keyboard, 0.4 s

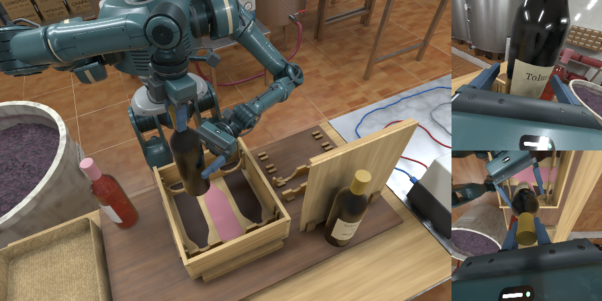R -150 459 472, -12 99 -8, 59 0 -81, 30. L -148 610 474, -67 -1 -74, -74 -1 67, 104. Base. Camera 876, -7 77 64, 100 9 0

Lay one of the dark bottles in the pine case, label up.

R> x30 L> x49
